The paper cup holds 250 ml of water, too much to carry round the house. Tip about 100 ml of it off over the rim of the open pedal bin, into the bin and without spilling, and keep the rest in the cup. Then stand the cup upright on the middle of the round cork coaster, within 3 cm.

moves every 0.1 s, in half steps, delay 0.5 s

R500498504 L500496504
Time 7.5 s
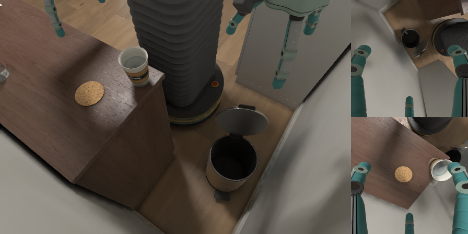C563 R429593374500600500583500444142t500418647i571541647m429541647e391540433 L541580324500600500417500556142t500582647i571459647m429459647e489543366

hold
L500496500498500500500
L500498494494500498500
L501498486490498497500e498520494
L502498476488498495500e499532490
L504496468483498493500e503540486
L503496460479500491500e505544484
L501494452475502492500e501554486
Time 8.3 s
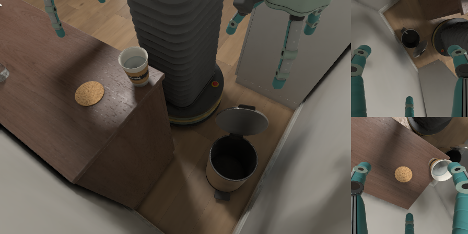C563 R429593374500600500583500444142t500418647i571541647m429541647e391540433 L542580323500600500417500556142t500582647i571459647m429459647e489542366

L498492446473504490500e501562486
L492490440469508488500e507570481
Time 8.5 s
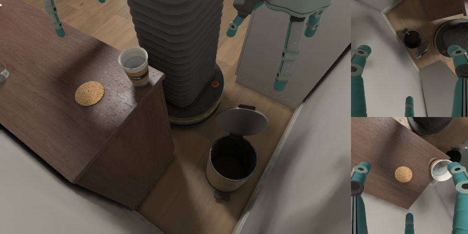C563 R429593374500600500583500444142t500418647i571541647m429541647e391540433 L542580322501600497417502556142t500582647i571459647m429459647e489543365

L485490435467512486500e507578483
L477490429467516484500e505584488
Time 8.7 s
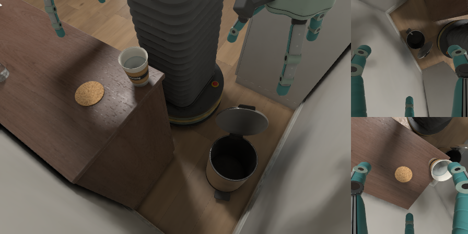C563 R429593374500600500583500444142t500418647i571541647m429541647e391540433 L542580319503600493417506555142t500582647i571459647m429459647e489546364

L465492428467522482500e509590487
Re502500498 L451496427469528480500e511596489
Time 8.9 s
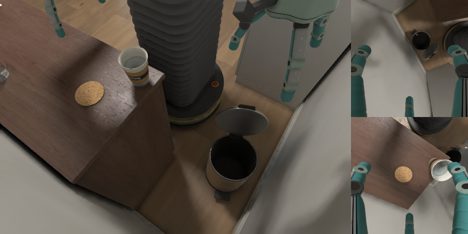C563 R429593374500600500583500444142t500418647i571541647m429541647e391540433 L542580315505599486417512555142t500582647i571459647m429459647e489550363

L435502430471534480500e516604493
L419512433473540480500e518606497
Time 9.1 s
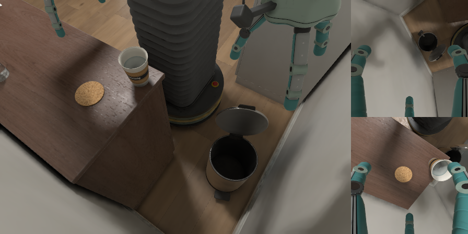C563 R429593374500600500583500444142t500418647i571541647m429541647e391540433 L542580309508597478419519555142t500582647i571459647m429459647e490554362

L404524441477546480500e520606501
L388540450481552479500e523610506
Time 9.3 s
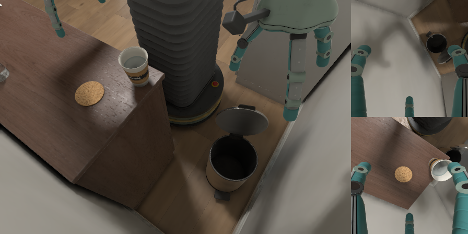C563 R429593374500600500583500444142t500418647i571541647m429541647e391540433 L540579302512594467423530557142t500582647i571459647m429459647e491564360

L375558463487556481500e529612510
L370576475493558484500e535608512
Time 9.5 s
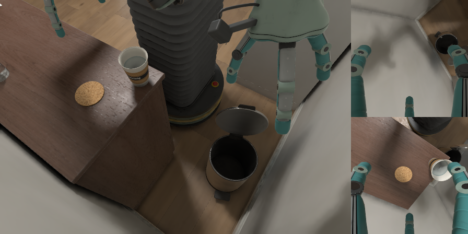C563 R429593374500600500583500444142t500418647i571541647m429541647e391540433 L537579297514591460428537559142t500582647i571459647m429459647e491567360

L373590487499556492500e541600511
L383598496504554500500e547590511
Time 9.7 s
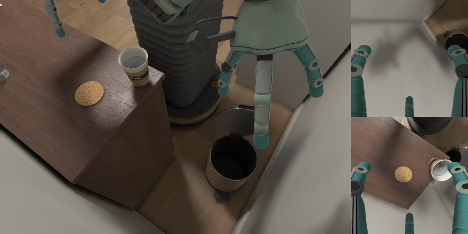C563 R429593374500600500583500444142t500418647i571541647m429541647e391540433 L531580291514587453437545563142t500582647i571459647m429459647e492575359

L400598505507550510500e557580508
L417592512509544519500e563568506
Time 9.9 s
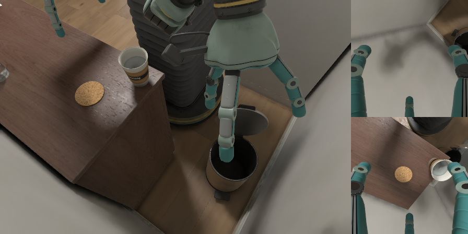C563 R429593374500600500583500444142t500418647i571541647m429541647e391540433 L522583286513583446449552569142t500582647i571459647m429459647e494584360

L433582517512538527500e568556501
L445572522514532531500e568548501
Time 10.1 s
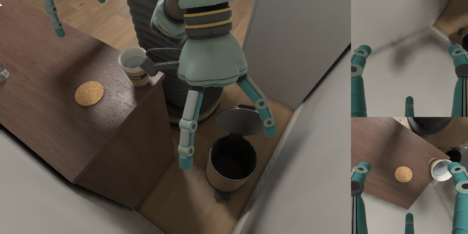C563 R429593374500600500583500444142t500418647i571541647m429541647e391540433 L509591284507582443467556576142t500582647i571459647m429459647e497596361

L456562525516528533500e568540499
L464554531518524531500e566534499
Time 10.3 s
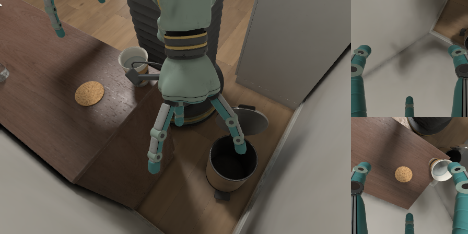C563 R429593374500600500583500444142t500418647i571541647m429541647e391540433 L500599283498583444477554581142t500582647i571459647m429459647e501603362

L470546534518522531500e562528500
L475538538518520527500e556524502
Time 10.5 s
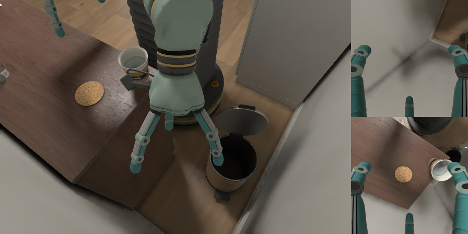C563 R429593374500600500583500444142t500418647i571541647m429541647e391539433 L493606284487584447483550585142t500582647i571459647m429459647e506608363

L479532538518518525500e548520503
L485526537517516521500e542516501
